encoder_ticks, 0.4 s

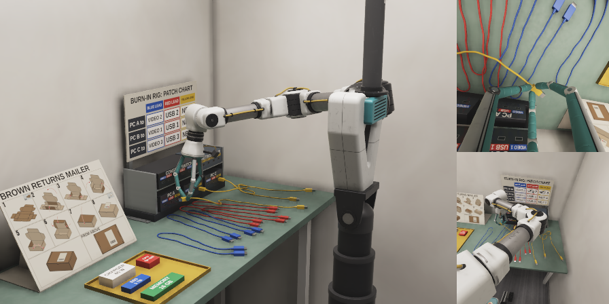R joints 79 31 -88 93 80 -76 -15, 646 -67 106, 8 16 -98, 24 96 18, 9, tips 0 -10 199, 12 6 200, -9 3 200. Torso joints 417. Base. Camera -510 1583 781, 50 -83 -25, -86 -51 0
2952,2405,1048,3102,2963,1178,1881,9,0,-10,199,12,6,200,-9,3,200,417,0,0,2048

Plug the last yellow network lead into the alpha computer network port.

2927,2499,1062,3200,2869,1156,2333,5,0,-6,198,-11,-4,191,10,2,193,417,0,0,2048
